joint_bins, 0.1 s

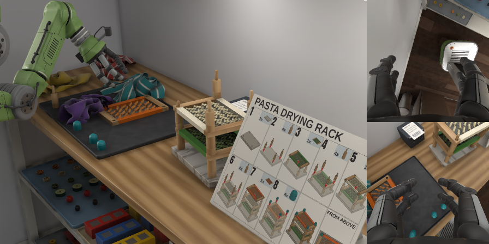R joints -11 -29 93 68 82 147 -101, 488 -270 214, 31 -54 -78, -86 -51 1, 42, tips 18 -29 147, 18 29 147, -18 29 147, -18 -29 147. L joints 55 -51 91 78 105 165 140, 246 437 68, 0 0 -100, 0 -100 0, 126, tips 18 74 147, 18 -74 147, -18 -74 147, -18 74 147. Torso joints 693. Base. Camera -744 -1438 803, 73 55 -41, 58 -81 -5

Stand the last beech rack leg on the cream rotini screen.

116 136 125 119 122 132 136 85 128 128 128 128 128 128 128 128 128 128 128 128 128 128 128 128 128 128 128 255 128 128 128 128 128 128 128 128 128 128 128 128 128 128 128 128
